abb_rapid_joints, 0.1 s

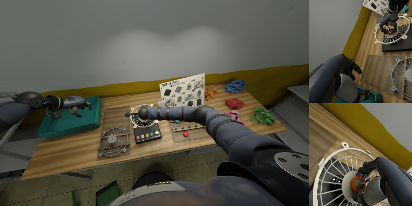R joints 53 16 -88 81 17 -70 86, 561 -25 108, 1 -1 -100, 99 -11 1, 34, tips 14 21 124, 24 70 125, 6 71 125, -10 43 56, -22 42 51. L joints 65 70 -73 104 86 -48 -18, 529 299 304, 6 6 -100, -68 74 0, 26, tips 15 -19 124, 15 -76 125, 6 -44 74, -10 -40 66, -21 -39 60. Torso joints 880. Camera 124 -15 787, 62 -13 -77, -21 -98 0
T_ROB_R: MoveAbsJ [52.8,16.2,-88.3,80.6,16.6,-70.1,86.1], vmax, fine, tool0;
T_ROB_R: g_MoveTo 34.1;
T_ROB_R: Set_thumb [14.5,21.4,124.3];
T_ROB_R: Set_index [24.2,69.7,125.3];
T_ROB_R: Set_middle [6.1,71.4,125.0];
T_ROB_R: Set_ring [-10.0,43.5,55.6];
T_ROB_R: Set_little [-21.8,41.6,50.9];
T_ROB_L: MoveAbsJ [64.6,70.0,-73.3,104.5,86.0,-48.2,-17.8], vmax, fine, tool0;
T_ROB_L: g_MoveTo 26.0;
T_ROB_L: Set_thumb [15.4,-18.6,124.0];
T_ROB_L: Set_index [15.5,-75.5,125.3];
T_ROB_L: Set_middle [5.8,-43.7,74.1];
T_ROB_L: Set_ring [-9.8,-40.4,66.1];
T_ROB_L: Set_little [-21.1,-38.9,59.8];
Set_torso [880.4];

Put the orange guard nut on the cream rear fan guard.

T_ROB_R: MoveAbsJ [50.5,7.8,-83.5,71.8,15.0,-86.2,102.0], vmax, fine, tool0;
T_ROB_R: g_MoveTo 19.3;
T_ROB_R: Set_thumb [16.8,45.1,118.2];
T_ROB_R: Set_index [22.0,56.8,122.2];
T_ROB_R: Set_middle [6.0,60.1,121.6];
T_ROB_R: Set_ring [-10.1,43.7,55.4];
T_ROB_R: Set_little [-21.3,41.1,51.6];
T_ROB_L: MoveAbsJ [64.8,69.9,-73.2,104.4,86.0,-48.5,-17.7], vmax, fine, tool0;
T_ROB_L: g_MoveTo 26.2;
T_ROB_L: Set_thumb [15.3,-18.9,124.0];
T_ROB_L: Set_index [15.4,-75.6,125.3];
T_ROB_L: Set_middle [5.8,-43.8,74.3];
T_ROB_L: Set_ring [-9.9,-40.5,66.1];
T_ROB_L: Set_little [-20.9,-38.8,59.8];
Set_torso [879.3];
